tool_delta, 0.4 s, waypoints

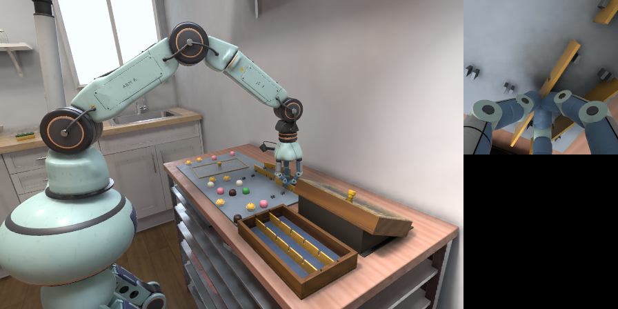R 165 388 802, 0 100 0, 89 1 46, 0, tips 0 -8 147, 6 5 146, -5 5 146. Base. Camera 425, -2 32 95, 100 8 0

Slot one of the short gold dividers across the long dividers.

R498494465500500500526t500524484i474483477m525482479 B500500500
